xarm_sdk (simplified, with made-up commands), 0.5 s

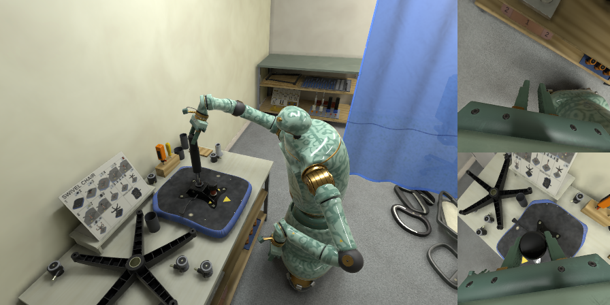R 692 -111 1076, 47 17 -87, 33 -94 -1, 43. L 364 301 600, 22 -2 -98, -25 -97 -4, 18. Base. Camera 605 1009 1745, -7 -82 -57, -99 12 -5
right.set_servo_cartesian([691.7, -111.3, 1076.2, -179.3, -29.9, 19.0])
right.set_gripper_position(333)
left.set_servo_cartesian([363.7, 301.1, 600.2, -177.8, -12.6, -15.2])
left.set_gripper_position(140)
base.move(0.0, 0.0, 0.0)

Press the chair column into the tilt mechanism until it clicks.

right.set_servo_cartesian([691.1, -111.4, 1065.3, -180.0, -29.6, 19.3])
right.set_gripper_position(255)
left.set_servo_cartesian([363.5, 301.2, 600.4, -177.8, -12.6, -15.2])
